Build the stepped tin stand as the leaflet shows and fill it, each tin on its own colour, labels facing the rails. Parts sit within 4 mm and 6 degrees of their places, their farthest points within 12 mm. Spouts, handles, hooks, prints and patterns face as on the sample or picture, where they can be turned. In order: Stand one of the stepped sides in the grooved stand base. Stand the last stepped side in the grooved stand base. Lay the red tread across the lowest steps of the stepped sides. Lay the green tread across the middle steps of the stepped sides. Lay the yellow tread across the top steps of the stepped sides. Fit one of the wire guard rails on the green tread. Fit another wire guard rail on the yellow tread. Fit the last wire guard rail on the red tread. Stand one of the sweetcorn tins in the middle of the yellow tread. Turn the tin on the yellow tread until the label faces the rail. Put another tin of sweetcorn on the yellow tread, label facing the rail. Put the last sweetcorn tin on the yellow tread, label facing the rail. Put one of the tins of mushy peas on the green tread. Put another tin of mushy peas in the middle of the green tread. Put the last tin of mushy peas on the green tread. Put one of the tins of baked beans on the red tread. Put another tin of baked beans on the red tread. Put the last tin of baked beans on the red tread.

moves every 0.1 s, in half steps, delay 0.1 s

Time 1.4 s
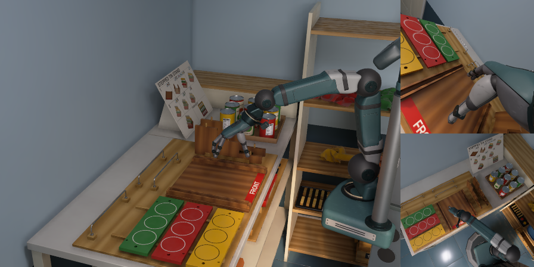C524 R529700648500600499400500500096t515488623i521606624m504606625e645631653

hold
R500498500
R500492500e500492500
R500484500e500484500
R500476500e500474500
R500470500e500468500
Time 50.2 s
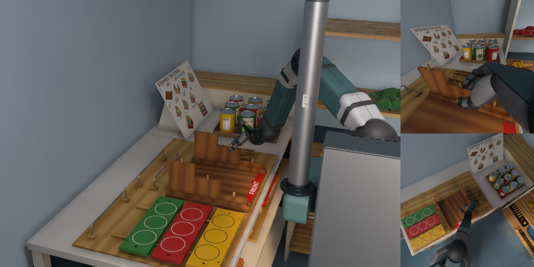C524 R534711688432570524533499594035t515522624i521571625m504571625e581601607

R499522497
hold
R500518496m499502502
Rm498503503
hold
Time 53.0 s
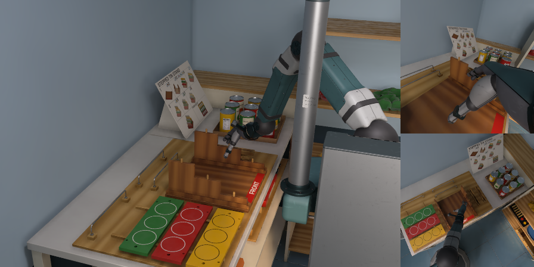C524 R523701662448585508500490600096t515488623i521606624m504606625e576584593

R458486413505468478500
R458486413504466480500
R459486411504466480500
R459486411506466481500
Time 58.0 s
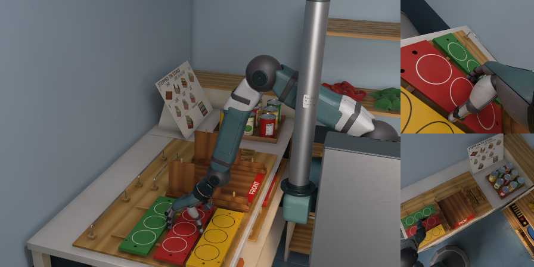C524 R487733580503600502405503532092t515490623i521595626m504599625e542596563

Rt500513502i500495500m500499500
Rt500515502i500495500
Rt500516503i500494501m500498501
R505508498t500514503i500496501m500499500
R505490498502500505500t500507502i500503501m500503500
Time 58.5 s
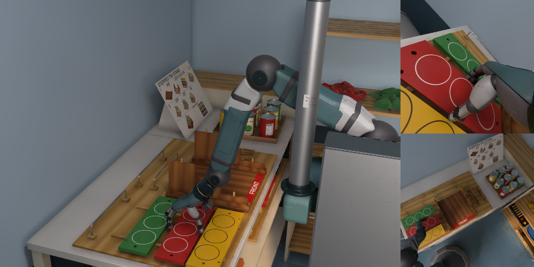C524 R488732580504600502405503532090t515491623i521594626m504597626e542596562

R504474500501502507500t500498500i500508499m500508499
R503462499t500491498i500511498m500509500
R503468497
R503484499m500502500
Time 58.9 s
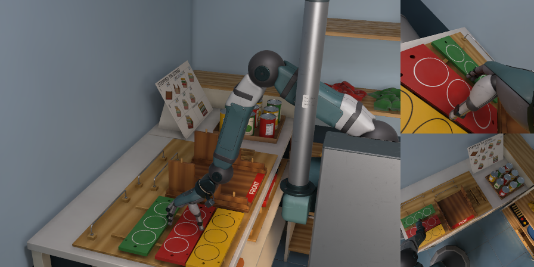C524 R489727580501600502406500533096t515490624i521604625m504605625e544591562

R500496500500500500500
hold
hold
hold
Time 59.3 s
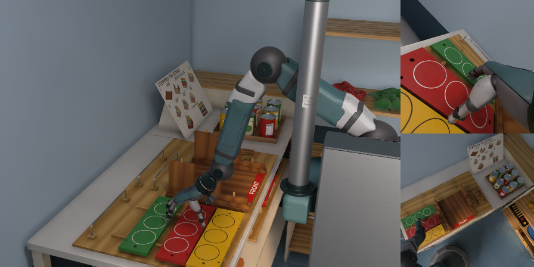C524 R489726580501600502406500533096t515488623i521606624m504606625e545590561

hold
hold
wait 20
R503518499
R507534499502498501500
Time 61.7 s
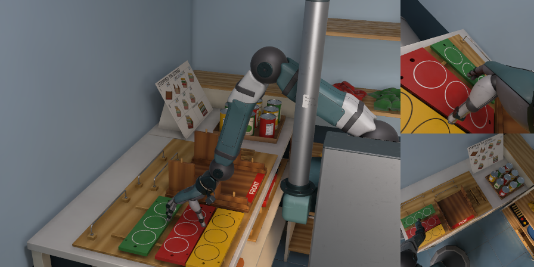C524 R489726580501600502406500533096t515488623i521606624m504606625e544591562

R505534498
R503528499
R503522499
R503520499
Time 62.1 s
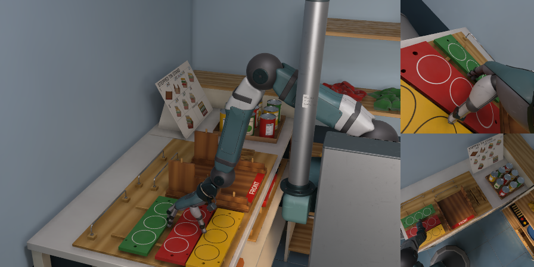C524 R489732579501600503405500532096t515486622i521606624m504606625e542596563

R503520499t501502501
hold
hold
Rt501505502
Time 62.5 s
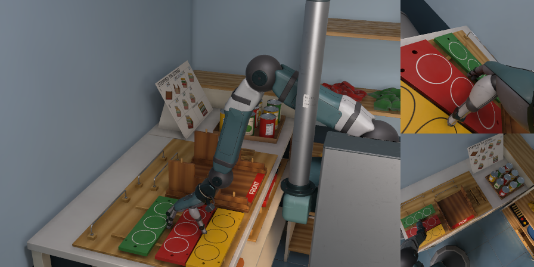C524 R489733580503600502405502532096t515485622i521606624m504606625e542596563

Rt501508503i500492501m500495500
Ri500491501
Rt500507502i500493501m500495500
Rt500507502i500495500m500495500
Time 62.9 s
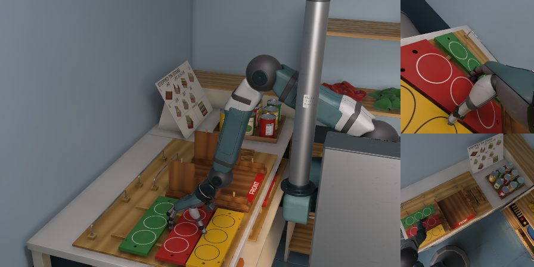C524 R489733580503600502405502532096t515486622i521598625m504601625e542596563

Rt500506502i500499500m500495500
Rt500510502i500501500m500495500
Rm500495500
Rt500507502m500495500
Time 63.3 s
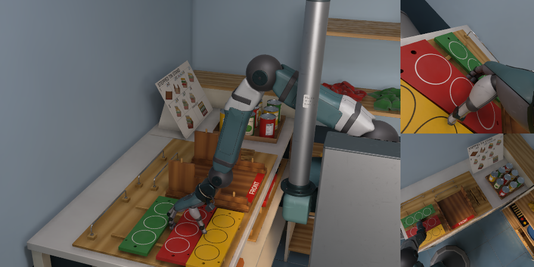C524 R489733580504600502405503532095t515486622i521598625m504596625e542596563

R503516497t500512502m500500501
Rm500501500
hold
Rt500512502
